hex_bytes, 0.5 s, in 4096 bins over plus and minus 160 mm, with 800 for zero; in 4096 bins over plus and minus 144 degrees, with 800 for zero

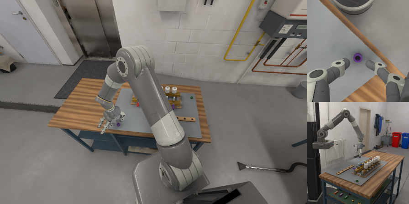R -279 798 456, 2 100 1, -83 2 -56, 37, tips 0 -31 176, 30 125 157, 0 29 178, -30 124 157. Base. Head -22 51. Camera 862, 0 77 63, 100 0 0

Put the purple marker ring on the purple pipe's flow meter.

7FF8029498057FA800C8F8008227FA8007F180C8007C77FB8007ED814800800800800800
